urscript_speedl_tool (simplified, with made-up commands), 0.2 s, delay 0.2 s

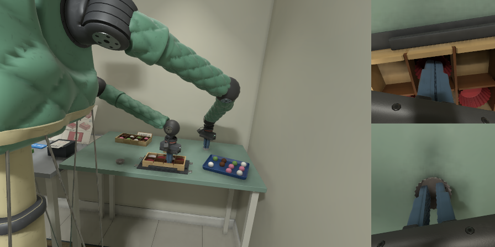R 195 524 1358, 0 100 0, -75 0 66, 11. L -48 513 1039, 0 100 0, -90 0 43, 1. Base. Camera 541, 2 26 97, 100 -9 0

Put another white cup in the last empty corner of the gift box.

right: speedl(in_tool([0.000, 0.000, 0.000, 0.00, 0.00, 0.00]), a=5)
right: rq_move(226)
left: speedl(in_tool([0.000, 0.000, 0.000, 0.00, 0.00, 0.00]), a=5)
left: rq_move(240)
set_base([0.000, 0.000, 0.00])
